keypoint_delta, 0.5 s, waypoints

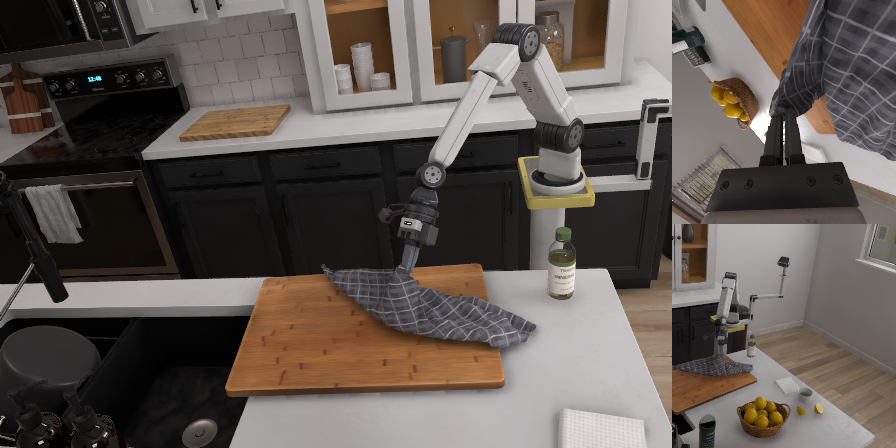R 44 647 931, -38 76 -53, 55 64 53, 2. Camera 819, -8 49 87, 99 16 0

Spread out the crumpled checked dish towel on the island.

R450499450491513524505514522
